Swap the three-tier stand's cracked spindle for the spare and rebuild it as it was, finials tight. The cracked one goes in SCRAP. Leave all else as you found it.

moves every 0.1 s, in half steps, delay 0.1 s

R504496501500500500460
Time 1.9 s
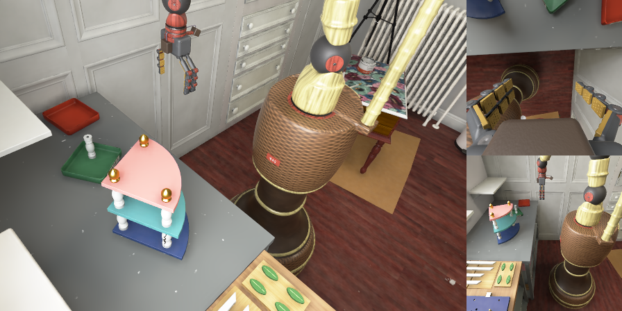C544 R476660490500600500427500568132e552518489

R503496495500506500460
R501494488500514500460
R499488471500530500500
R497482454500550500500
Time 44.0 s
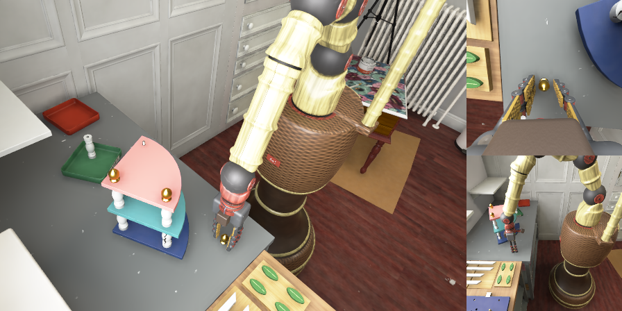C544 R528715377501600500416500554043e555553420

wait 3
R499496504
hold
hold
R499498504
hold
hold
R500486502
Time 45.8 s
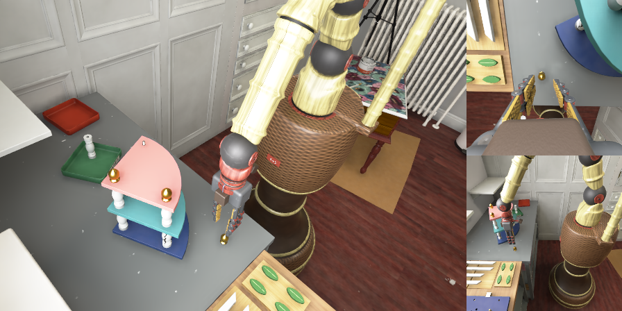C544 R524691377501600500425501566043e560538430

R458392502502554499500
R460392503502552499500
R460394503502552500500
R458392502500554500500
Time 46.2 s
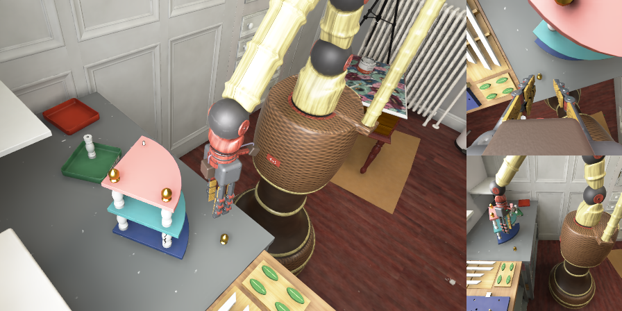C544 R516671377501600500453500588043e562529439

R458392504500556500500
R453396505500558498500
R450402502502564500500
R442414503502574500500
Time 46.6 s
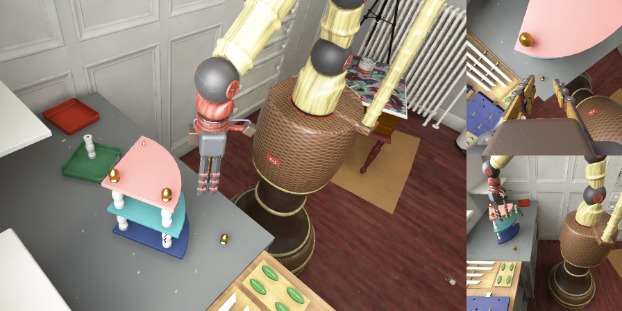C544 R507650377501600500490501600043e564523446

R434428503502584500500
R425450503500594498500
R421472504500600498500
R421490506502602500500
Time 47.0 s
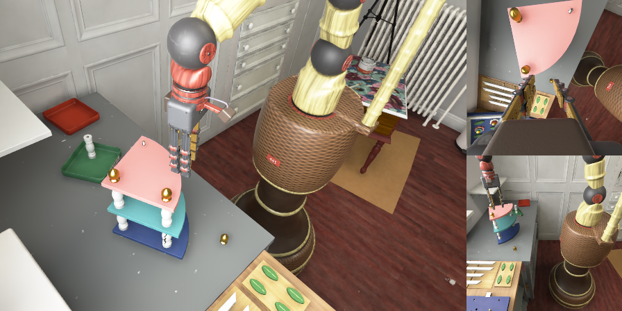C544 R494635377501600500545500589043e560522447

R419498503502602500500
R419504503502602500500
R419506503500602502500
R419506505500602502500
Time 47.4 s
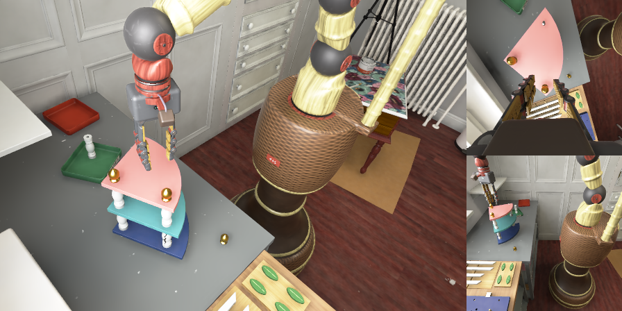C544 R478635377502600501592498538043e550528444

R423506504500600502500
R429508504502592500500
R438508502501580502500
R450510502500564502500
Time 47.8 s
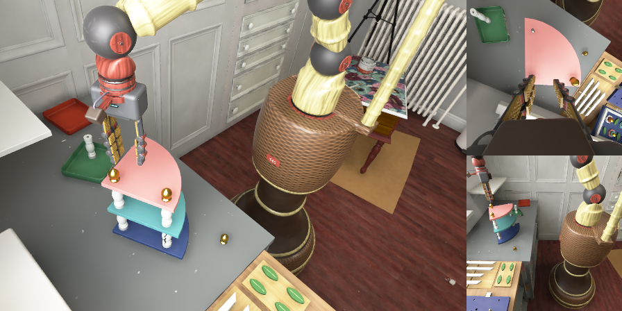C544 R462637377502600500596498471043e540536441

R465512502500546502500
R481512504500526502500
R493514502500512502500
Re486508488
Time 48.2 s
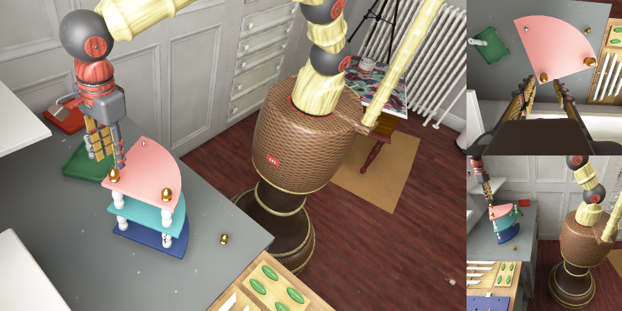C544 R453640377501600500580499440043e534541439

R504502501500500500500
hold
hold
hold
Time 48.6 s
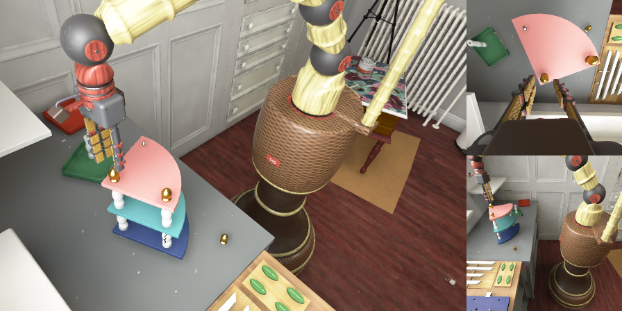C544 R453642377501600500579499439043e534541439

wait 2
R501496502
hold
R502504500500500502500
R502512500
R504526499501500502500
R502536500
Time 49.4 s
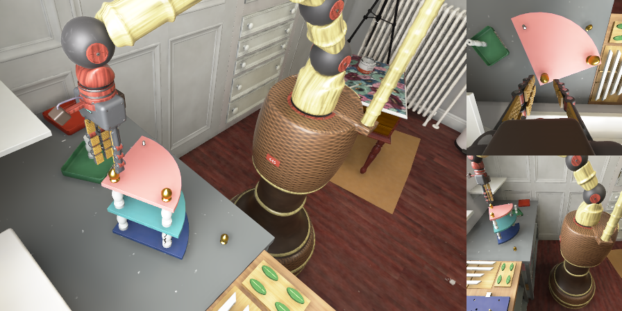C544 R453643377500600500579500439043e534541439

R502540500
R502534500
R502522500
R503514503
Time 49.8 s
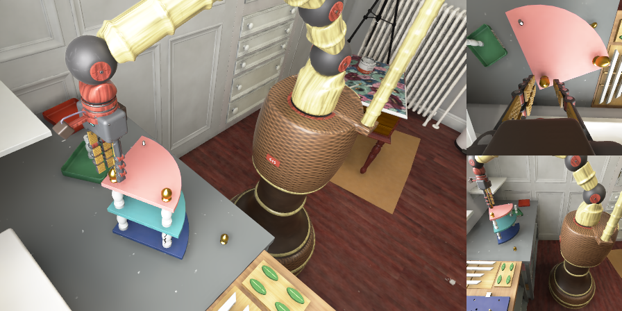C544 R453651377500600501579501439043e533544438

R501504502
hold
hold
hold
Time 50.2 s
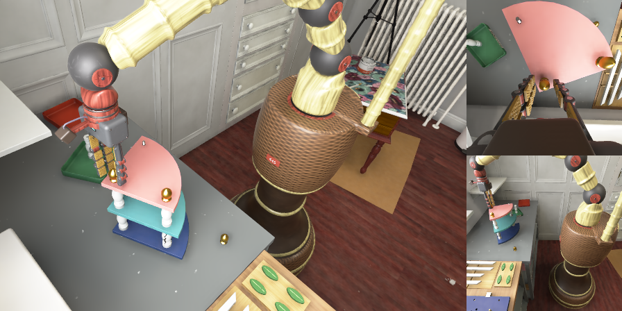C544 R453653377500600501579501439043e532545437

hold
hold
hold
R504496501
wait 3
R501496502500500500460
R501496502500500500460
R502496500500500502460
hold
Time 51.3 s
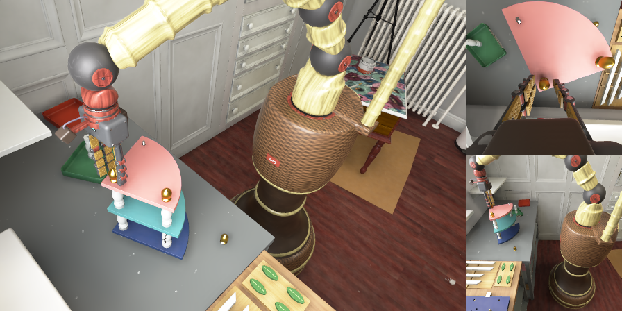C544 R454653377500600501579501439043e532545437

hold
R503496503500500500460
hold
hold
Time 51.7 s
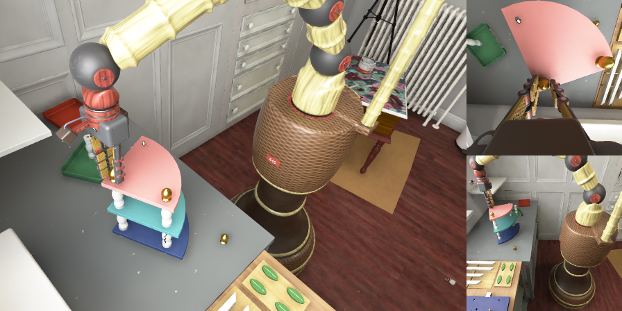C544 R454653377499600501579501439024e533544437

hold
hold
hold
hold
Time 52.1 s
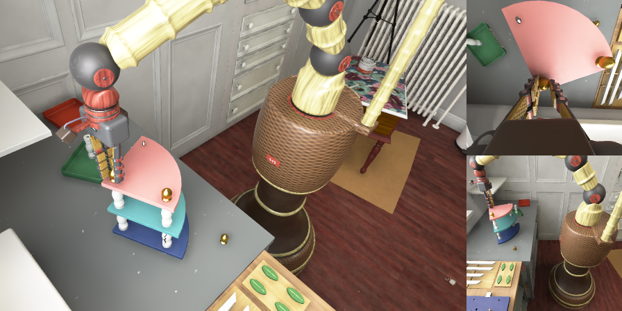C544 R454653377499600500579501439022e533544437

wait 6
R501498502
R503502503
R503506503500498500500
R505508503500488500500
R505508503500476500500
R505508503500458498500
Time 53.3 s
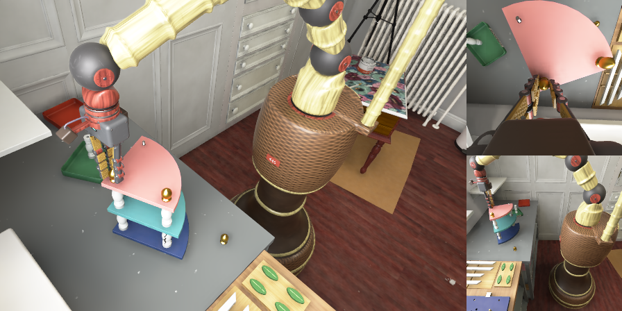C544 R454653377499600500581501441022e533544437

R505508503500442498500
R505508503500432498500
R503506503500432498500
R503504503502440499500
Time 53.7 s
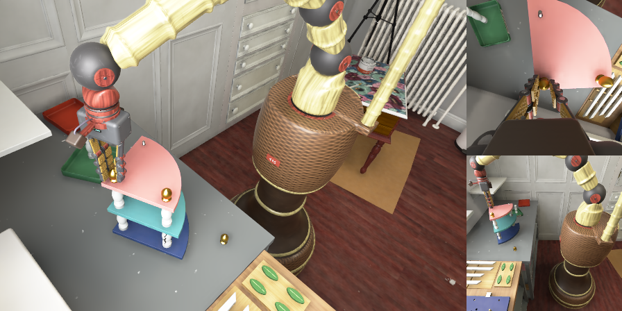C544 R454653377499600500596501473022e533544437

R503504503502450500500
R503502503500466500500
R503502503500478500500
hold
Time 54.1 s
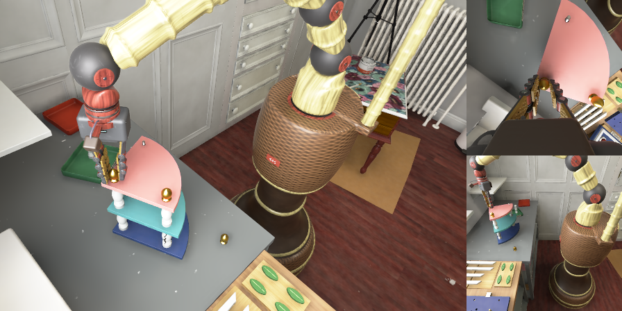C544 R454653377499600500600501507022e533544437

hold
hold
R501502502500484500500
R501502502500464500500
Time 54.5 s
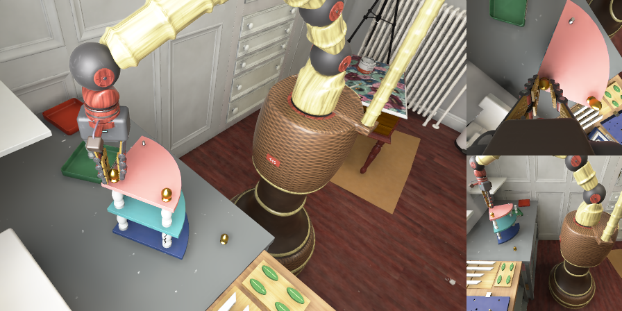C544 R454653377499600500599501511022e533544437

R501502502500432500500
R501502502500408500500
R501502502500390500500
R501502502502384500500
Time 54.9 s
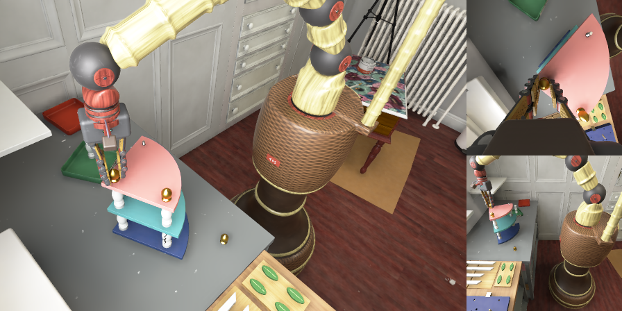C544 R454653377499600500587501549022e532544437

R501502502502382500500
R501502502502380500500
R502502500500380500500
R502502500502380500500
